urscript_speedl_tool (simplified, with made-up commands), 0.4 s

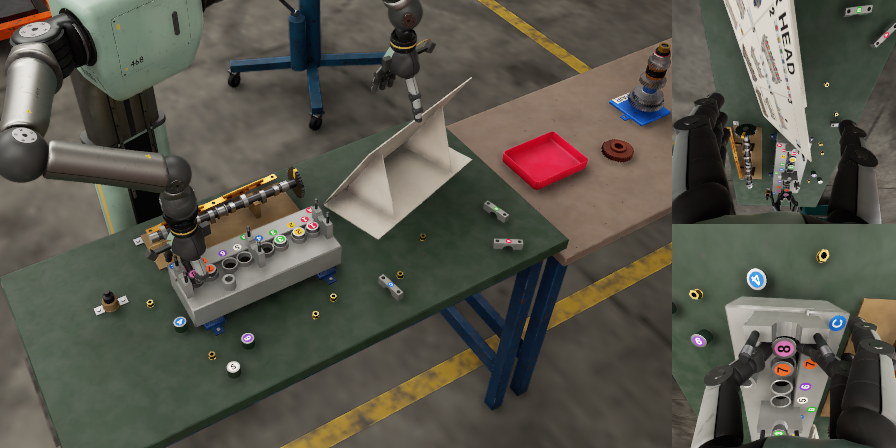R -326 1331 1142, 0 100 2, -61 -1 79, 24, tips 0 -22 144, 23 78 145, 0 20 146, -23 77 145. L 152 1117 1508, 0 100 -1, 53 -1 -85, 126, tips 0 76 145, 23 -74 147, 0 -74 147, -23 -74 147. Base. Camera 1438, 0 72 70, 100 0 0

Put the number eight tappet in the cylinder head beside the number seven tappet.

right: speedl(in_tool([0.001, 0.000, 0.004, 0.00, 0.00, 0.00]), a=5)
right: rq_move(236)
right: set_thumb([0.000, -0.014, 0.006])
right: set_index([0.000, 0.000, 0.000])
right: set_middle([0.000, 0.022, 0.010])
right: set_ring([0.000, 0.000, 0.000])
left: speedl(in_tool([0.000, 0.000, 0.000, 0.00, 0.00, 0.00]), a=5)
left: rq_move(0)
left: set_thumb([0.000, 0.000, 0.000])
left: set_index([0.000, 0.000, 0.000])
left: set_middle([0.000, 0.000, 0.000])
left: set_ring([0.000, 0.000, 0.000])
set_base([0.000, 0.000, 0.000])
